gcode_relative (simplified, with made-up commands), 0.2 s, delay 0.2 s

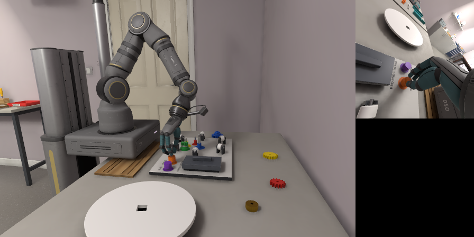R 312 -98 55, 0 0 -100, -49 -87 0, 9, tips 13 28 105, 20 48 106, 5 51 105. Base. Camera 514 -754 319, -25 94 -22, 97 25 -5

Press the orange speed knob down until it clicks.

G91 G1 X0.6 Y-0.4 Z-3.7 A0.0 B0.0 C0.0 S2.1
M100 (thumb) -0.4 -3.3 1.9
M100 (index) 0.5 1.9 0.3
M100 (middle) 0.0 -0.7 1.3
